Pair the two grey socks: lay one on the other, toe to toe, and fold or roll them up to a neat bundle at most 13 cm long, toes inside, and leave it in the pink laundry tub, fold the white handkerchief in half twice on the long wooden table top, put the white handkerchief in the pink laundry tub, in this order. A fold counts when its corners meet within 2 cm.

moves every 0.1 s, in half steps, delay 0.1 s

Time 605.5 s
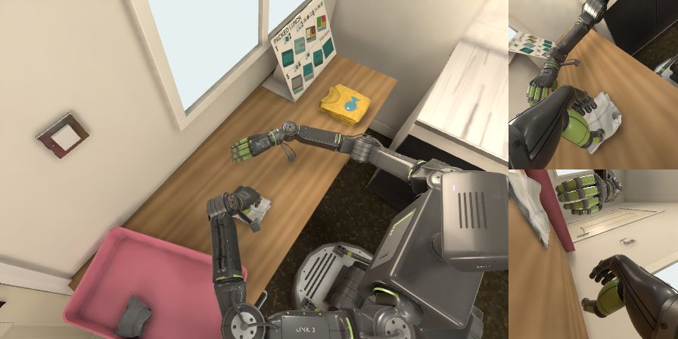C559 R485727399416554496461436434041t515519624i521575625m504575625r488576621l472577609e605716400 L495724340496600494440493420042t515481624i521424625m504425626r487425621l473423610e494667253

R531470493506502479500 L509520484486500511500
R517492478508504467500 L501520484492500506500e501494502
R508502473507506462500e502416534 L492520483
R508506473507508462500 L490518485
R507506475509508463500 L489520482
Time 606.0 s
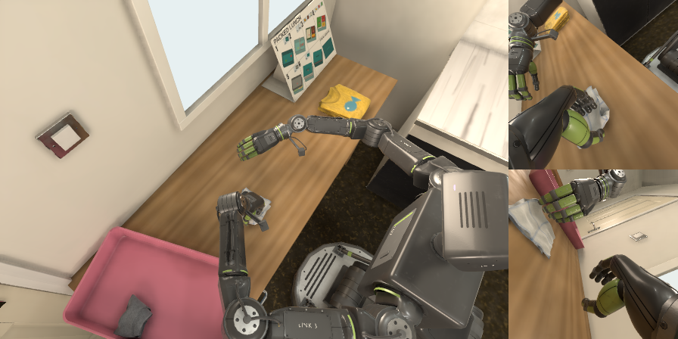C559 R493723397430572502446450432041t515519624i521575625m504575625r488576621l472577609e612702410 L496730336488598484441480422042t515481624i521424625m504425626r487425621l473423610e494664254

R508506473509506463500 L489518482
R508506473507508462500 L490518485
R507508475507508462500 L491520487
R507508477508508461500 L491518487499500502500
R505508474509508463500 L493516489
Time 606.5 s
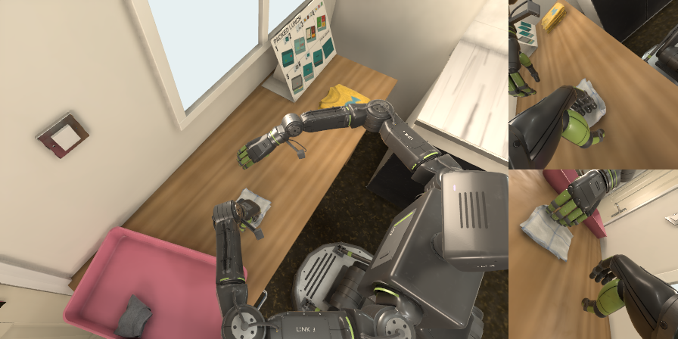C559 R495726391460591513428478434041t515519624i521575625m504575625r488576621l472577609e605682411 L492736332488598484441480422042t515481624i521424625m504425626r487425621l473423610e494668251

R505506474508506465500 L498508493
R506506479507506469500
R505506483505506474500
R504504487504504480500 L502498501
R503500490503502488500
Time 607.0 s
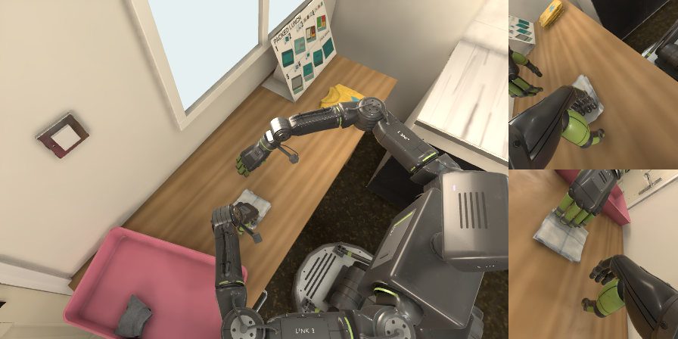C559 R498729386491597521421506438041t515519624i521575625m504575625r488576621l472577609e593673405 L491738330488598483441479422042t515481624i521424625m504425626r487425621l473423610e494669250

hold
hold
Li500501500
hold
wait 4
R500502487 Lm500500499
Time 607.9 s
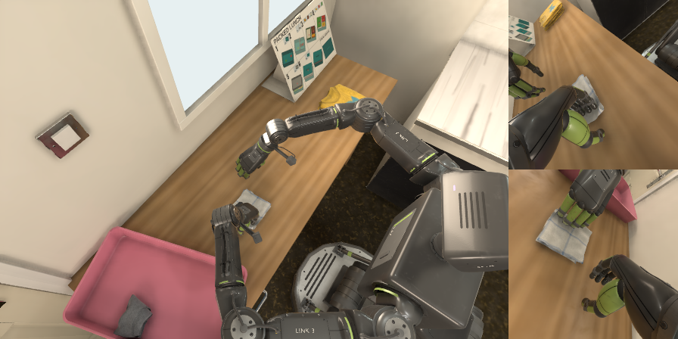C559 R498729384496597523421511439041t515519624i521575625m504575625r488576621l472577609e591672403 L491738330488598483441479422041t515481624i521425625m504425626r487425621l473423610e494669250

R495506474
R490508462e481500486
R492510458e480496484
R492516464e483502487 Le501500504
R497524476e488512490 L504498499
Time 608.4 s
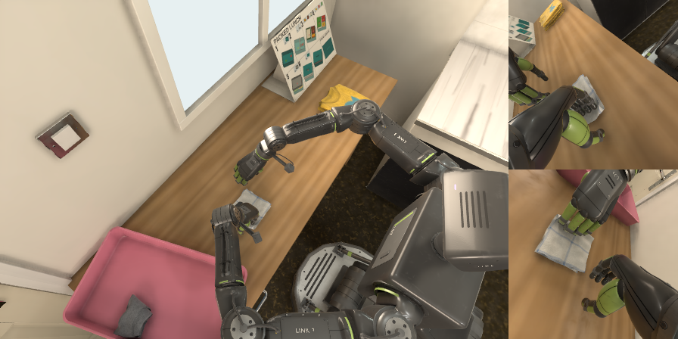C559 R496731377496597523421511439041t515519624i521575625m504575625r488576621l472577609e588672400 L491738330487598484441479422041t515481624i521425625m504425625r487425621l473423610e494669250

R498518487 Li500499500
R501522496
R502514501
R504508501
R504506501
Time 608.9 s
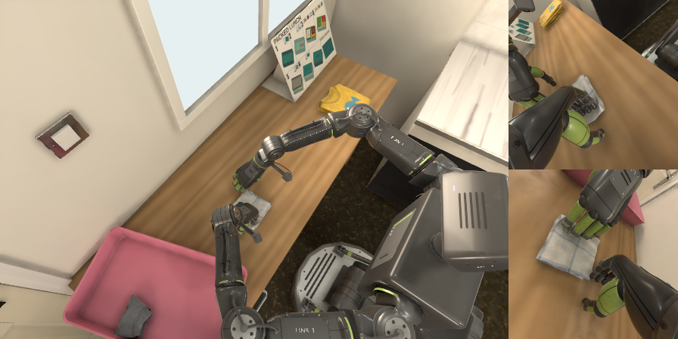C559 R495737374496597523421511439041t515519624i521575625m504575625r488576621l472577609e586674399 L491738330488598483441479422041t515481624i521425625m504425625r487425621l473423610e494668250

R502506501
hold
hold
hold
R508504500i501501501
R513504500
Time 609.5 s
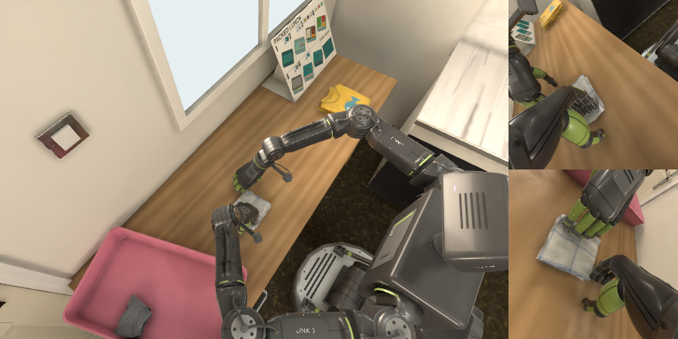C559 R495738373495597523421510439041t515519624i521574625m504575625r488576621l472577609e586675399 L491738330488598483441479422041t515481624i521425625m504425625r487425621l473423610e494668250

R515504500i501501501
R515504498
R515504498
R515506498
Ri501500500
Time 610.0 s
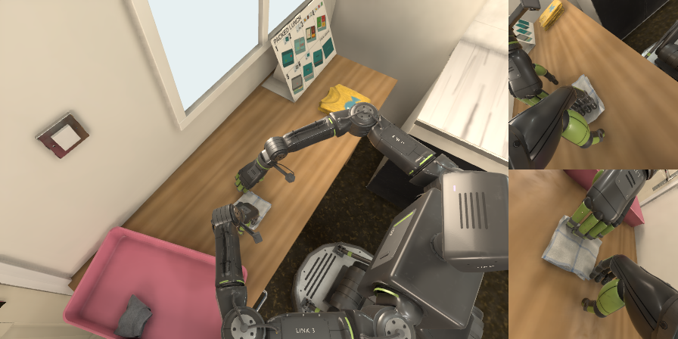C559 R497738373495597523421510439041t515519624i521575626m504575625r488576621l472577609e588674400 L491738330488598483441479422041t515481624i521425625m504425625r487425621l473423610e494668250

hold
R506504500
hold
Ri501500500
hold
R504502499
R504490499500504500500
R502476499498510501500
